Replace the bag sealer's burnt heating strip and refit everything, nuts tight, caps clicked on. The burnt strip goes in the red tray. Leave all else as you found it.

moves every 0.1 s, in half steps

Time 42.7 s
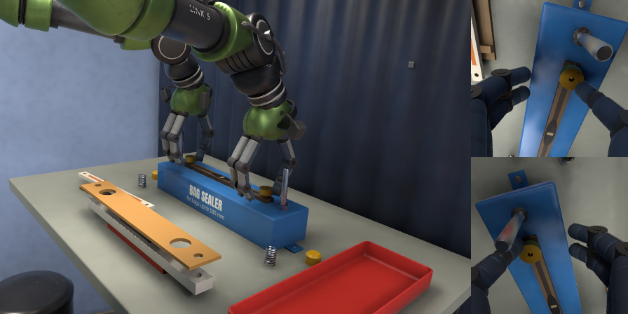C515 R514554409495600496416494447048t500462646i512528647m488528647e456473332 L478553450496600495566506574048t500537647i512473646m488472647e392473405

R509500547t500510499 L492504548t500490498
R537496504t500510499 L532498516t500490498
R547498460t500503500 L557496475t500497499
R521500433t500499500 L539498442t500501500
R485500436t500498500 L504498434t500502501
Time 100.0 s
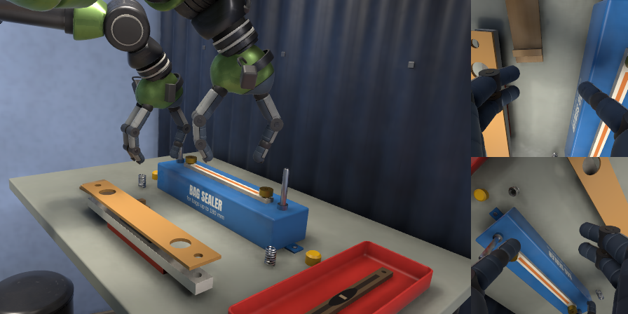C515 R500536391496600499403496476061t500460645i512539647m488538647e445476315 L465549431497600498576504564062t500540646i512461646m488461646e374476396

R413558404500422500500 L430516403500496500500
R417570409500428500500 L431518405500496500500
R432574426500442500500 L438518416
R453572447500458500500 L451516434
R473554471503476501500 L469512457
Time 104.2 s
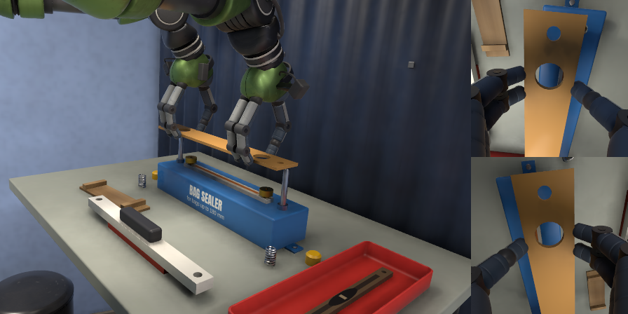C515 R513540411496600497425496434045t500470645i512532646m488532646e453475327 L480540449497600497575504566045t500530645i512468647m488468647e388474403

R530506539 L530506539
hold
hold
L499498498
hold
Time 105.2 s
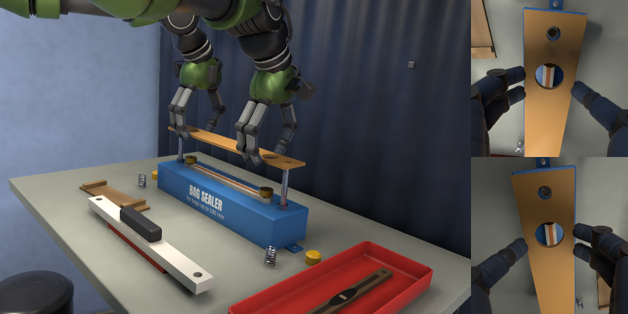C515 R516541415497600498424496435045t500470645i512532646m488532646e457473333 L483541453497600497576504565045t500530645i512468647m488468647e394473406

R496504495 L498504496
R496508497 L499506498
R499512498 L499510498
R500516500 L499516498
R500528500 L499528498
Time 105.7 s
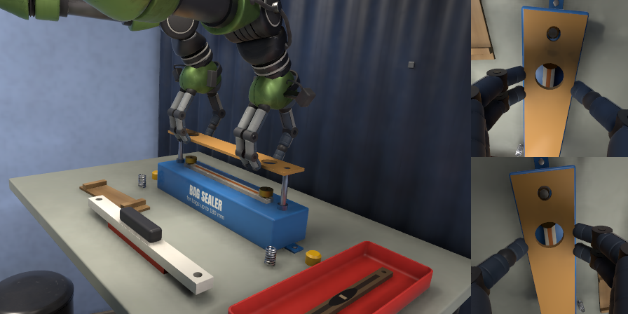C515 R516543414497600498424496435045t500470645i512532646m488532646e457473333 L483543452497600497576504565045t500530645i512468647m488468647e394473406

R497538499 L499540498
R497548499 L499550498
R497552499 L496554497
R497548499 L496548497
R497538499 L499536498
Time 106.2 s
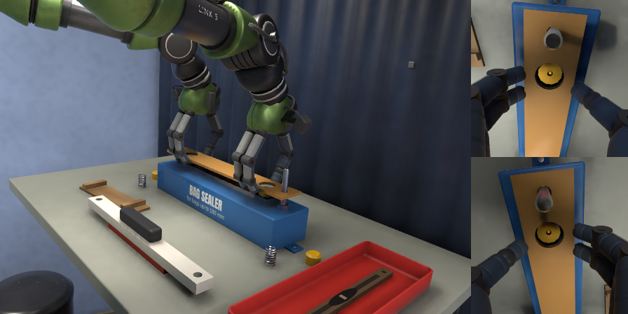C515 R516553414497600497424496435045t500470645i512532646m488532646e458472335 L483553452497600497576504565045t500530645i512468647m488468647e396472407

R497526499 L499524498
R499514498 L499516498
R499506498
hold
hold
hold
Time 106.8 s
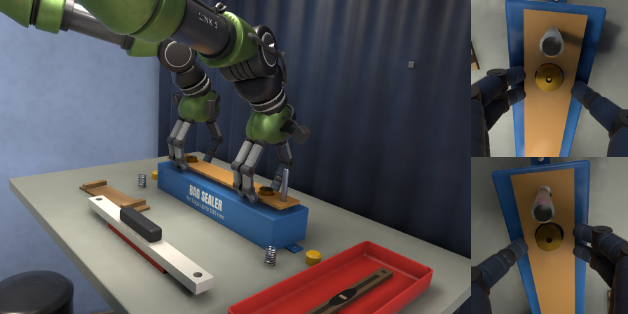C515 R516557414497600498424496435045t500470645i512532646m488532646e459472336 L483557452497600497576504565045t500530645i512468647m488468647e397471408

R498500501t500506499i500494499m500494499 L499500498t500494499i500506499m500506499
Rt500499500i500499500m500499500 Lt500500501i500501500m500501500
Rt500499500i500502500m500502500 Lt500502500i500499500m500498500
Rt500498500i500503500m500503500 Lt500503500i500497500m500497500
R499494498t500497500i500504500m500504500 L497496499t500504500i500496500m500496500
R499486498t500497500i500504500m500504500 L497488499t500506500i500496500m500496500
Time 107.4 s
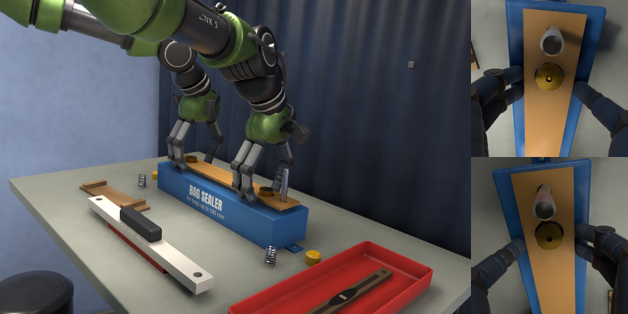C515 R516557414497600498424496435051t500467645i512534646m488534646e459472336 L483557452497600497576504565051t500533645i512465647m488465647e397471408

R498464496t500496500i500502500m500502500 L497464499m500498500
R498438492i500501500m500501500 L494438501t500503500i500499500
R500408476500504500500i500501500 L478408504500496500500
R502394453498508501500t500504500i500496500m500496500 L456394510500490500500t500496501i500504500m500504500
R507408421498514501500t500512500i500488500m500488500 L422408517498482501500t500488500i500512500m500512500
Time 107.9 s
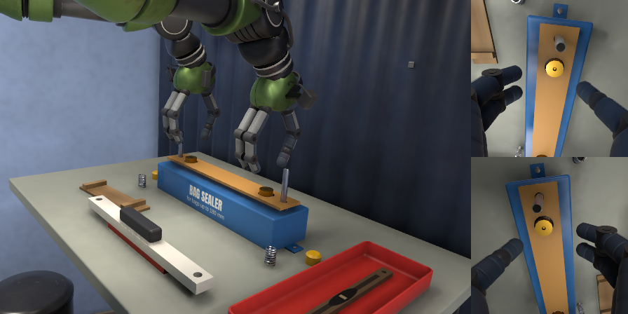C515 R517541410497600498422496438053t500465645i512535646m488535647e456474330 L479541454497600497573504568054t500536646i512465647m488465647e391473405

R508442395498520501500m500488500 L397442525498478501500t500488500i500512500m500512500
R512500384498522501500t500511500i500488500m500488500 L387500527499476503500t500488500i500513500m500512500
R510552391498522501500t500502500i500498500m500498500 L395554525499478503500t500497499i500503499m500502499
R509596416498516501500t500506499i500495499m500495499 L419596521499482503500t500493498i500506498m500506498
R506616442497512499500t500501500i500499500m500499500 L443616516501488502500t500499500i500502500m500501500
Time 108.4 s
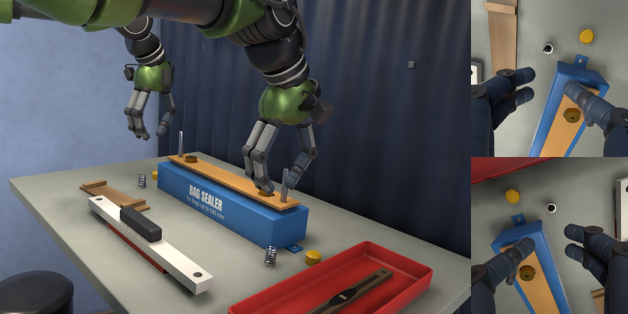C515 R519547388495600498414495450028t500477645i512523646m488523646e449476318 L458547459497600495562505578027t500522644i512478646m488478646e378476400

R504610467t500505499i500495499m500495499 L467610509t500494499i500505499m500505499
R501588484t500500501i500498501m500498501 L482590504500496500500t500491498i500507499m500507499
R499552494t500503500i500498500m500498500 L491552500t500500501i500501500m500500501
Rt500498501i500501501m500501501 L495524498t500497500i500503500m500503500
Rt500499500i500501500m500501500 L498504496502500499500t500505502i500497501m500497501
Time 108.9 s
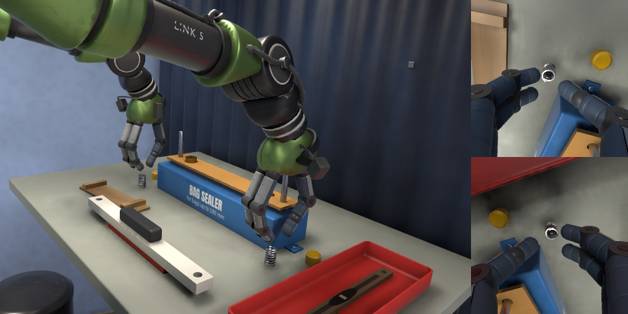C515 R520561385496600497413495451024t500479645i512520647m488520647e450476319 L454562460497600495560506580018t500517645i512483646m488482646e379476401

R496500497
L499498498t500504501m500498501
R499502498 L500500500
R497510499i500499500 L498510501
R497520499501502502500m500499500 L497520499
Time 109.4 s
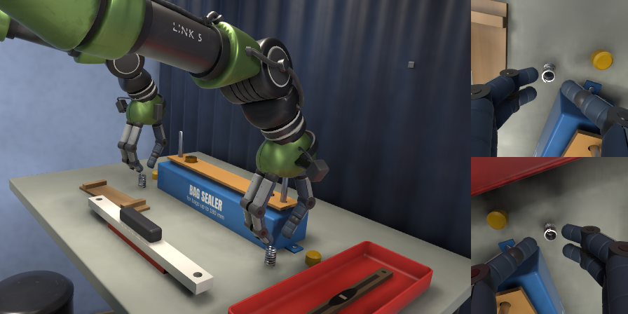C515 R519563385496600497413495451026t500478645i512521647m488521647e450476319 L454563460497600496560505580025t500521646i512480646m488479647e379476401

R497530499 L496528497
R497532499 L496532497
R497530499502500499500 L499530498
R499522498t500503500i500496500m500496500 L499522498t500496500i500503500m500505500
R499514498t500504500i500495500m500495500 L499514498t500495500i500504500m500506500
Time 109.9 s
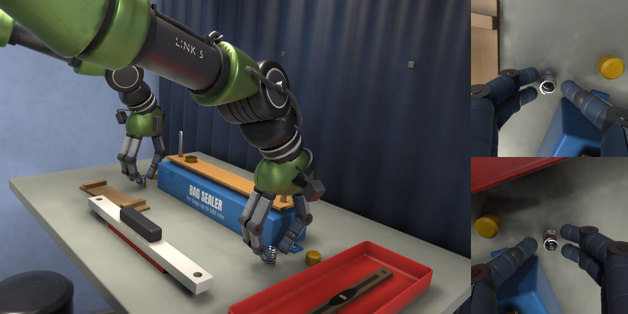C515 R519569385495600498413495452022t500479645i512519647m488519647e452476321 L454569460497600496560505580021t500520646i512481646m488481647e381475403

R499508498i500495500m500495500 L497508499t500495500i500504500m500506500
Rt500504500i500495500m500495500 Lt500495500i500504500m500506500
Rt500504500i500495500m500495500 Lt500495500i500504500m500506500
Rt500504500i500495500m500495500 Lt500495500i500504500m500506500
Rt500504500i500495500m500495500 Lt500495500i500504500m500506499
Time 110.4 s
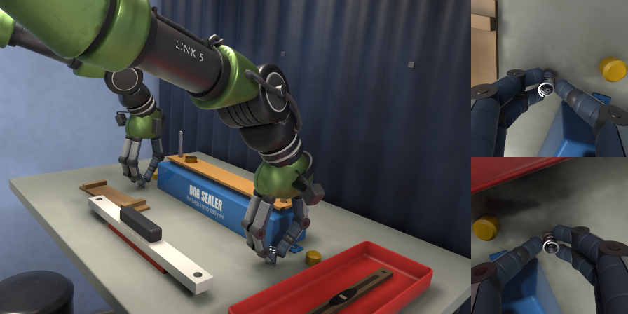C515 R519570385495600498413495452011t500485645i512512647m488512647e452476321 L454570460497600496560505580009t500513646i512486646m488488647e382475403

Rt500499500i500495500m500499500 Lt500499499i500500501m500502499
R500494500i500495500 L499494498t500495498i500503499m500504498
R498472501t500503499i500498499m500496499 L502472499t500491496i500506497m500507497
R500444504t500509497i500497498m500493497 L504444500t500489495i500509496m500510496
R503410516t500508497i500499498m500495498 L518410500i500508497
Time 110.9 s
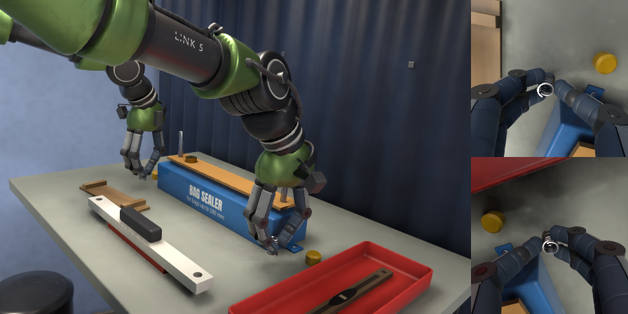C515 R519566385496600498413495452007t500485645i512509647m488510647e451476320 L455566460497600496560505580006t500512645i512487646m488490647e380476402

R509386533t500508497i500497498m500495498 L532386503t500490496
R512374549i500495498m500494498 L552374507m500510496
R516374561t500508498i500494498m500492497 L564374509
R520386570t500508497i500493497 L574386511
R521406572t500509496m500491496 L576406511
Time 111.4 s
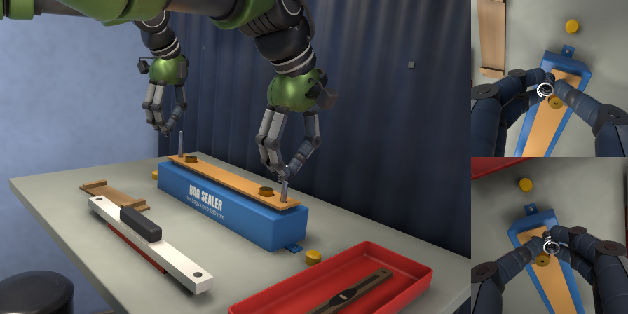C515 R522540396496600498413495452006t500487645i512509646m488511647e453475323 L466540461497600496560505580006t500511645i512487646m488490647e384475404

R517450559i500493497 L559450508
R510488540 L539488504
R502508519 L518508500
R499506507
hold
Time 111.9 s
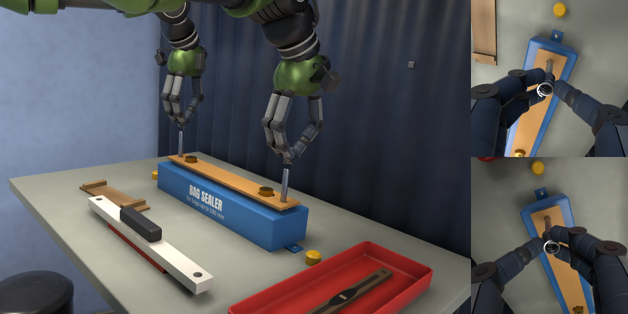C515 R525536404495600498413495452006t500487644i512509646m488510647e457474330 L475536463497600496560505580006t500511645i512487646m488490647e391473407

hold
hold
R500500500 L500502500
R501502502
R500504500 L497504499
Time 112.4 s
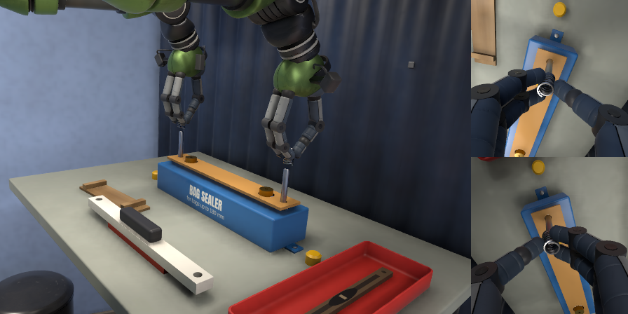C515 R525536405495600498413495452006t500487644i512509646m488510647e458474330 L475536463497600496560505580006t500511645i512487646m488490647e391473407

R498506501 L497506499
R497510499 L496512497
R497516499 L497516499
R499528498 L499526498
R499538498 L499538498
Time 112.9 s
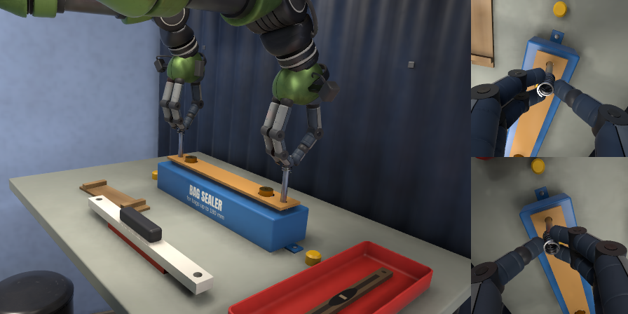C515 R525540405495600498413495452006t500487644i512509646m488510646e458473330 L475540463497600496560505580006t500511645i512487646m488490647e391473407

R499548498 L497548499
R499552498 L497552499
R497546499 L497546499
R497536499 L497536499
R497524499 L497524499
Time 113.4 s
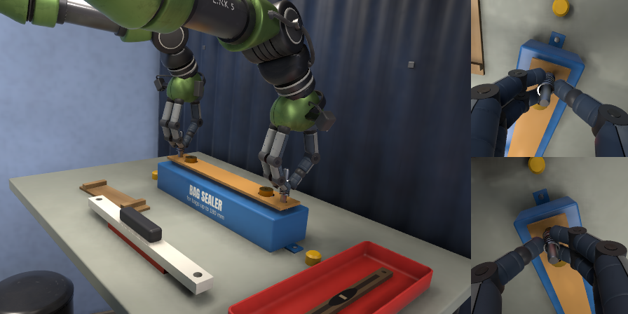C515 R525549405495600498413495452006t500487644i512509646m488511646e459473332 L475549463497600496560505580006t500511645i512488646m488490647e393473408

R499514498 L497514499
R500508500 L497508499
R500502500
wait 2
Rt500506498i500495498m500493497 Lt500493497i500506497m500507497
R499500498t500502499i500498499m500497499 L497500499t500498499i500502499m500502499
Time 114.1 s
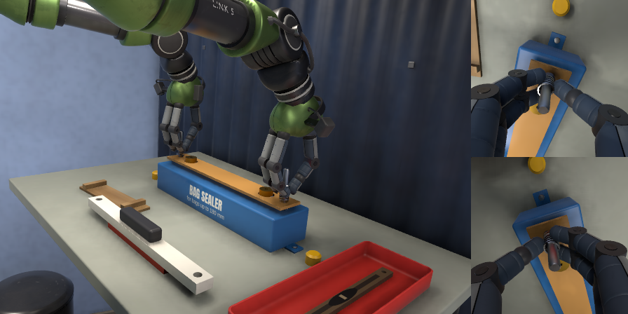C515 R525551405495600498413495452006t500487644i512509646m488511646e459473332 L475551463497600496560505580006t500512645i512488646m488490647e393472409

Rt500499500i500501500m500501500 Lt500501500i500499500m500499500
Rt500498500i500502500m500502500 Lt500502500i500498500m500498500
R497496499t500497500i500503500m500503500 L499494498t500503500i500496500m500497500
R497488499t500500499i500500499m500500499 L499486498t500500499i500499500m500500499
R497468499t500496500i500505500m500505500 L499464498t500504500i500495500m500494500
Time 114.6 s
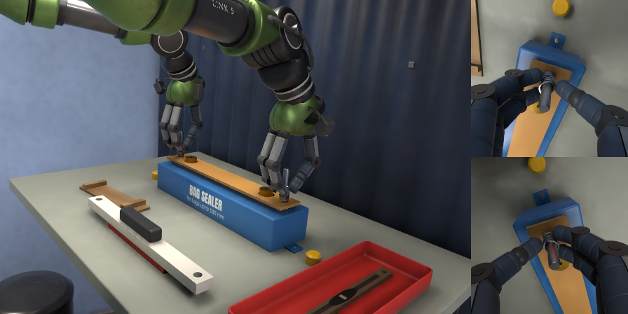C515 R525551405495600498413495452011t500484644i512511646m488513646e459473332 L474550463497600496560505580012t500514645i512485646m488487647e393472408

R494448496500498500500t500486501i500515500m500514500 L497442493t500513500i500487500m500486500
R480426485500496500500i500516501m500515500 L486424471500504500500t500515500m500485500
R461420470500494500500t500491501 L473420442500508500500t500511500
R431440448500490500500i500506500m500505500 L455446410500510500500
R409474430500488500500t500499500 L445478389500512500500
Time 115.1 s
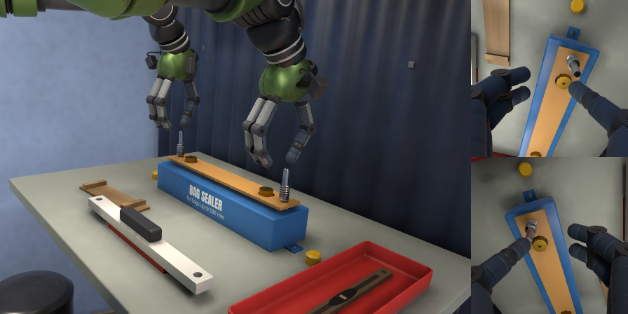C515 R519538401496600498414495449039t500471645i512527647m488528646e453475325 L471537455497600496563505578040t500529645i512472646m488472647e385475403

R397508423498486501500 L440512378500514500500
R396532421498484501500 L442532377500514500500
R401550425498484501500 L444550381498514501500
R404562428500486500500 L445560384498514501500
R408570431500486500500 L445570389498514501500
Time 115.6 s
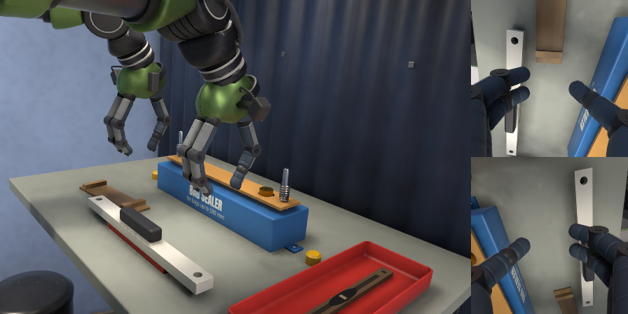C515 R497544384496600497420495440040t500471645i512528646m488528647e438476304 L459544428496600497570505571041t500529645i512472646m488472647e366476394

R414574435501488502500 L449572396500512500500
R433570448501490502500 L459570418499510498500
R453558462 L470560441
R475536481500496500500 L483538468
R488518493 L493518486
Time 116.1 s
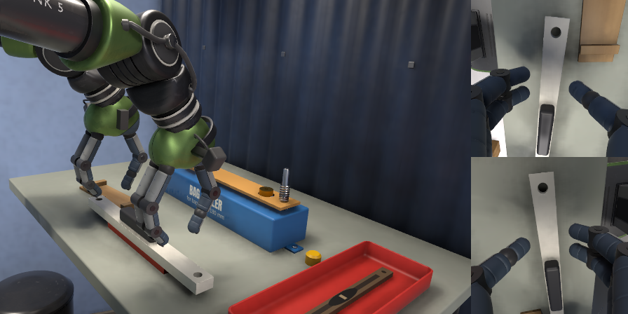C515 R484558374496600497425495434040t500471645i512528646m488528647e432474293 L451558411497600497575504566041t500529645i512472646m488472647e358476394

hold
hold
hold
R502514499 L501514502
R502528499 L503528501500502500500
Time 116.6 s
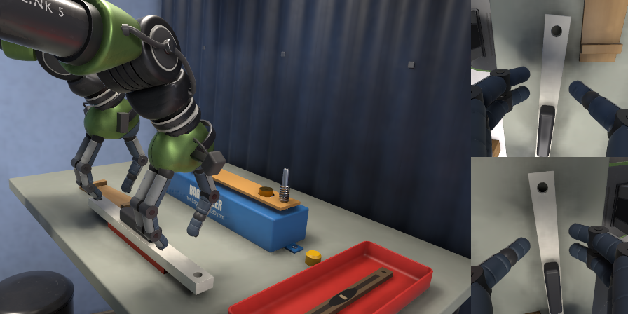C515 R484560374496600496425495434040t500471645i512528646m488528647e432474293 L451560411497600497575505566041t500529645i512472646m488472647e358476394

R502542499 L503544501
R503548501 L500548500
R500544500 L498542501
R500532500502500499500t500504500i500496500m500496500 L499532498t500496500i500503500m500504500
R497518499t500511500i500489500m500489500 L499520498500500500500t500489500i500511500m500511500
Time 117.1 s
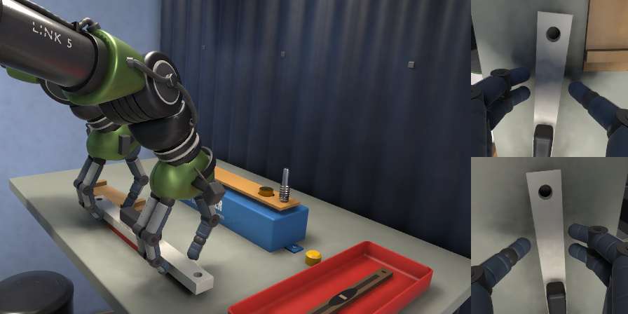C515 R484569374496600497425495434037t500473645i512526646m488526647e434475297 L451569412496600497576505565037t500527645i512473646m488473647e362476394

R499510498t500504499i500497499m500497499 Lt500497499i500502500m500503499
Rt500502500i500498500m500498500 L497504499t500499500i500501500m500502500
Rt500501500i500499500m500499500 Lt500496500i500504500m500505500
R497500499t500508498i500494499m500494499 Lt500497500i500504500m500504500
Rt500514495i500489497m500489497 Lt500496500i500504500m500505500
